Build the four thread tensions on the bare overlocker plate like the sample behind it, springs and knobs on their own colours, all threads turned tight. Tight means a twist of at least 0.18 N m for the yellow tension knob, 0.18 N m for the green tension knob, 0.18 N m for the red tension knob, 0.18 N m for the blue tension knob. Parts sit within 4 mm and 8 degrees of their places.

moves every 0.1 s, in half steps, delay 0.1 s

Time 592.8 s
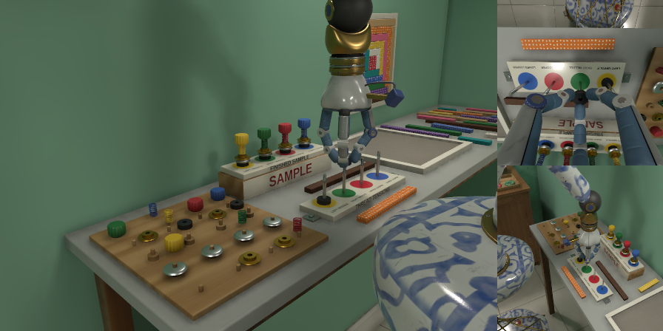C518 R542558429500600500403500476019t500482646i516510646m485508646e558437375

R500504500
R500506500
hold
R500502500
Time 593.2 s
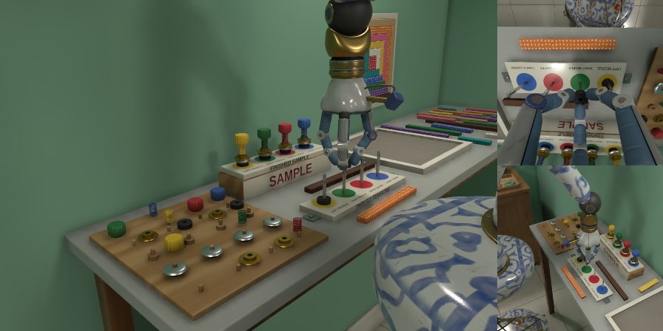C518 R542559429500600500403500476019t500482646i516510646m485508646e557437376

hold
hold
R502516501
R502532501
R500544500
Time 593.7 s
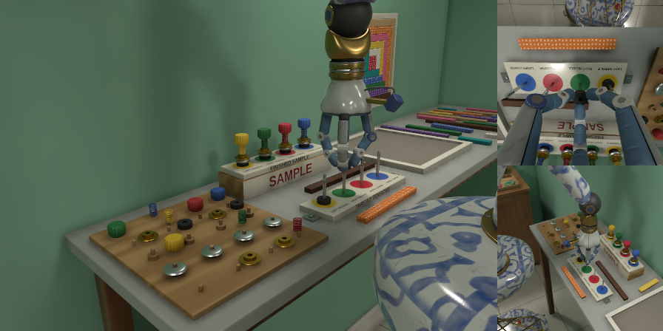C518 R542561429500600500403500476019t500482646i516510646m485508646e557438377

R498546499
R501540498
R501530498t500505498i493496497m509495496
R500516500t500502500i497499499m503498499
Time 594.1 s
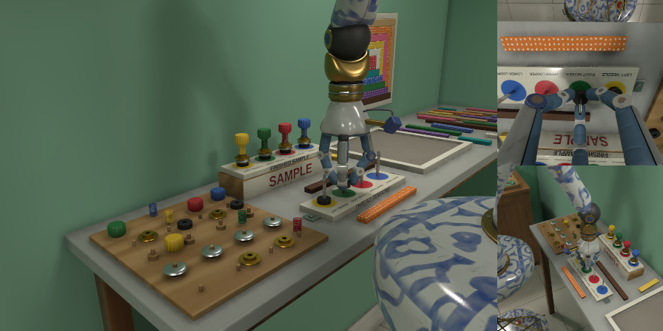C518 R542570429500600500403500476019t500482646i516510646m485508646e554442383

R500506500t500499500i501500500m499500500
R500502500i501501500m499501500
Rt500498500i501501500m498501500
Rt500498500i502502500m498501500
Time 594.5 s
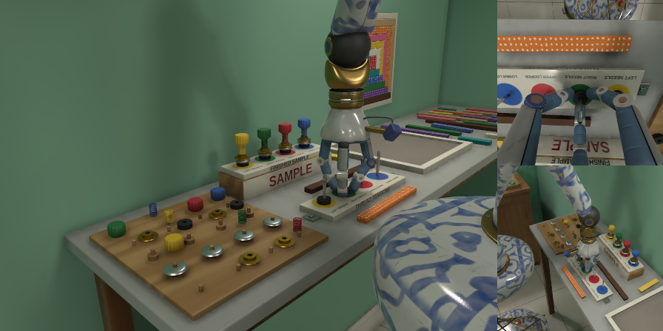C518 R542572429500600500403500476022t500481647i517510646m484509646e554443384

Rt500496500i504503500m496502500
Rt500496499m496503500
Rt500496499i504502500m496503500
R500498500t500501500i501501500m498501500
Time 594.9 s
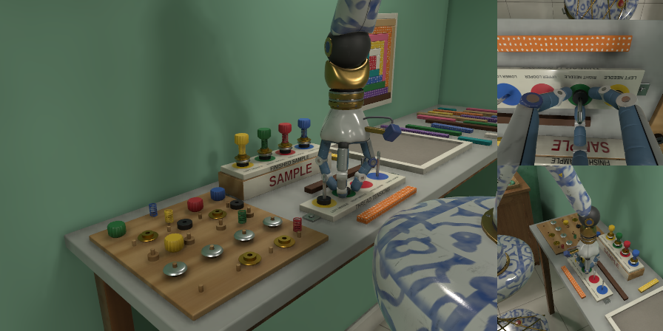C518 R542572429500600500403500476030t500477646i520512646m481511646e554443384

R500488500
R500474500i498499500
R500446500
R496424499500502500500t500499500
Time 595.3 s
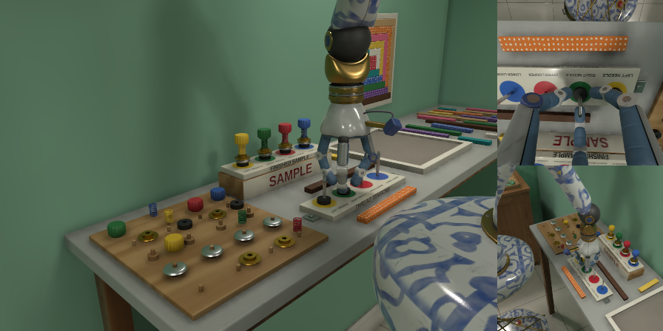C518 R542569429500600500403500476030t500478646i520513646m480511646e554441382

R474424495500508500500
R450440488498512499500i500499501m500500501
R417464484498516499500
R397486477500520500500e454510482
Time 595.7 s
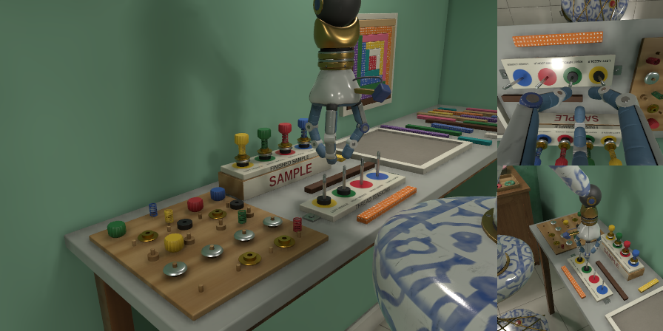C518 R535554427500600500402500482030t500477646i520512647m480511647e557436373

R387498475500522500500
R384502476500520500500
R385506474500520500500
R390516475502520501500
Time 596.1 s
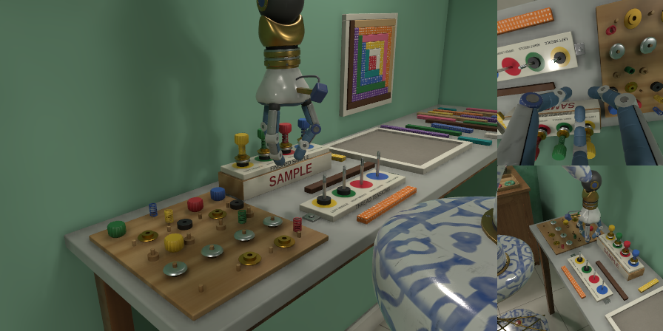C518 R511554423501600500400501497030t500477646i520511647m480511647e547439370

R406538479501520503500
R428560486501516503500
R459556492499510502500
R485538497
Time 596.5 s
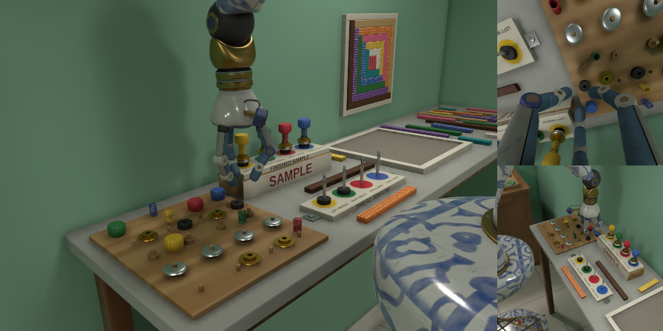C518 R493563419501600500400501509030t500477646i520511647m480511647e534447371

R498518499
hold
hold
hold
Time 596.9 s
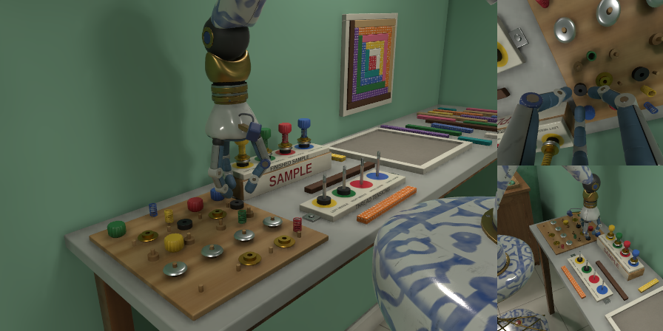C518 R492566419501600499401501510030t500477646i520511647m480511647e531449373

R503508499
R503518499
R500526500
R500526500
R500520500
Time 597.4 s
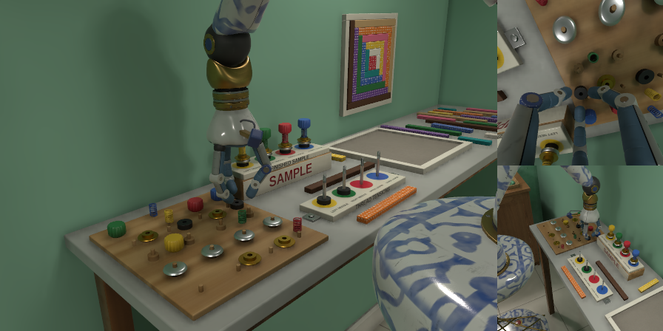C518 R492569419501600499401501510030t500477646i520511647m480511647e530451374

R500514500t500502501i497498500m503498500
R500508500t500504501i495497500m505497500
R500504500t500505500m505497499
Rt500506500i495497500m505497500
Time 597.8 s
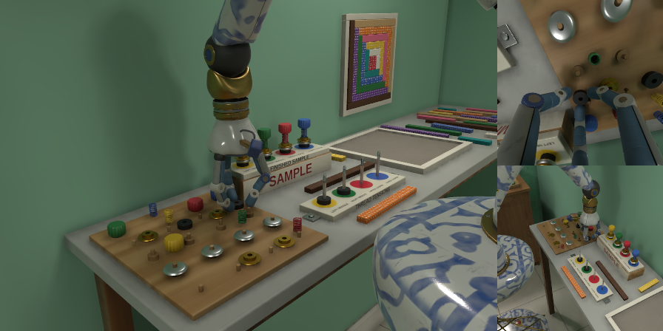C518 R492573419500600499401500510025t500479647i517510647m482510647e529452375

Rt500502499i498499499m502499499
Rt500505498i493496497m506497497
Rt500508496i489494494m510495494
Rt500509496i488493494m511494494
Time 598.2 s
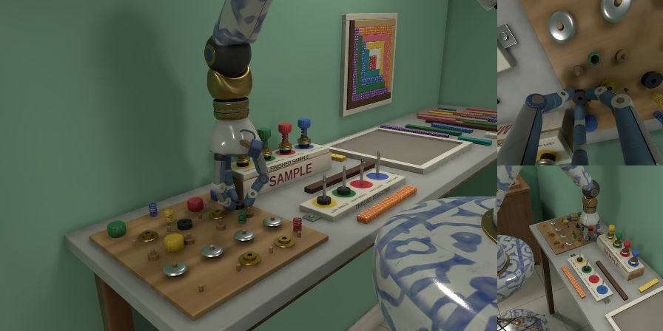C518 R492573419500600499401500510020t500481647i516509647m484509647e529452375

R502490501
R508474503
R528446509500494500500
R551426517500490500500
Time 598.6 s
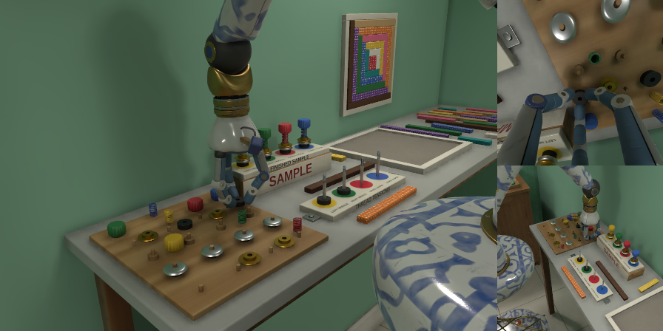C518 R493571419500600499401500510019t500482647i515509646m485508646e530451374

R576432526500486500500e557456487
R590454534500486500500e555464496
R597478535500486500500
R601492536499484497500
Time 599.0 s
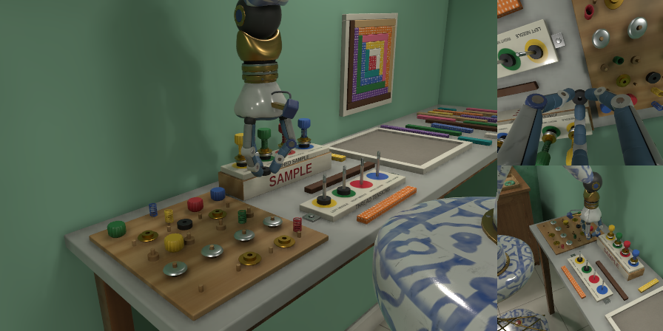C518 R507558424500600500400500501019t500482647i515509646m485508646e542442372

R602500534499484497500
R599500535498484499500
R601500536500484500500
R600500538501486498500
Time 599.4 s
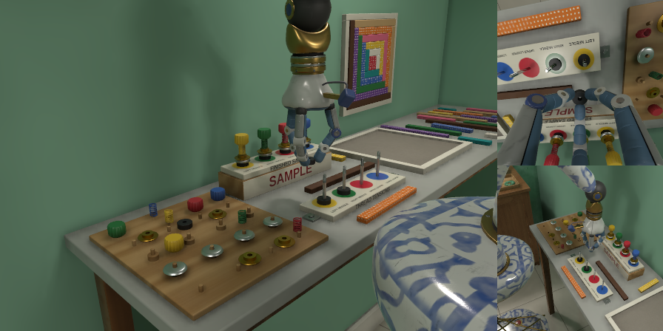C518 R528557431500600500400500490019t500482647i515509646m485508646e551439376

R596500533501486498500
R587500531498486499500
R562498522500488500500
R536500512501492498500
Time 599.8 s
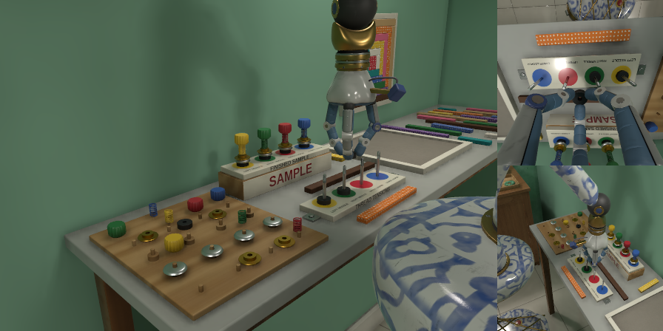C518 R548557438500600500402500480019t500482647i515509646m485508646e560438380

R514500504501496498500
hold
hold
hold
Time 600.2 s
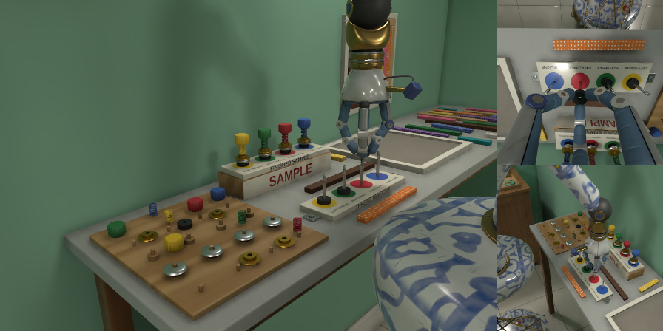C518 R553557439500600500403500476019t500482647i515509646m485508646e562438381

hold
R500502500
R500506500
R500506500
R500506500
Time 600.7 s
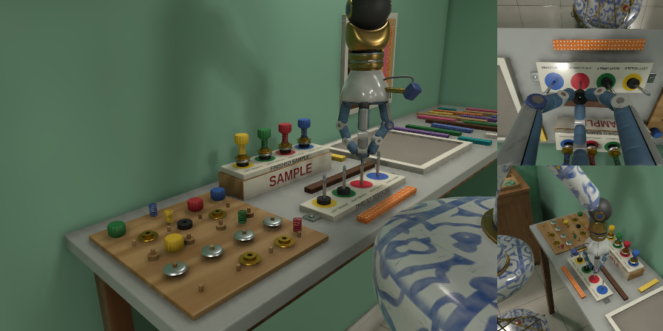C518 R552558439500600500403500476019t500482647i515509646m485508646e561439382

R500504500
R500504500
R500504500
R500506500
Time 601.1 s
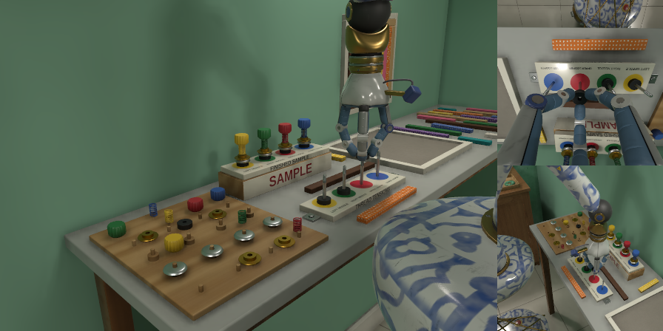C518 R552559439500600500403500476019t500482647i515509646m485508646e561439382

hold
hold
hold
R501514498
